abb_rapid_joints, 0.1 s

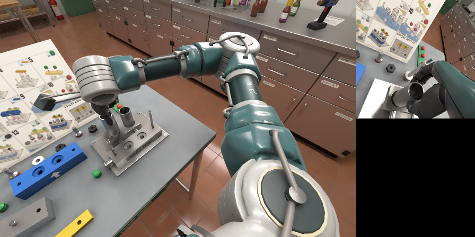R joints 93 56 -87 125 58 -89 85, 503 -155 964, -1 2 -100, 96 -27 -1, 31, tips 13 24 124, 23 71 125, 6 70 125, -10 43 56, -22 42 51. Torso joints 628. Base. Head -47 49. Camera 107 -61 1347, 45 -48 -75, -73 -69 0
MoveAbsJ [93.3,55.7,-87.4,125.3,58.3,-89.4,85.0], vmax, fine, tool0;
g_MoveTo 31.2;
Set_thumb [12.8,24.1,123.9];
Set_index [23.3,70.6,125.4];
Set_middle [6.0,69.9,124.8];
Set_ring [-9.9,42.9,56.1];
Set_little [-21.8,41.6,50.8];
Set_torso [628.0];
Set_base [0.0,0.0,0.0];
Set_head [-46.7,48.5];

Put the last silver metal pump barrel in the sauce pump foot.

MoveAbsJ [92.8,55.7,-87.6,125.8,57.1,-89.3,86.0], vmax, fine, tool0;
g_MoveTo 16.3;
Set_thumb [17.7,60.7,109.1];
Set_index [20.8,49.9,119.1];
Set_middle [5.6,51.6,117.6];
Set_ring [-10.1,42.3,55.8];
Set_little [-21.4,41.6,50.7];
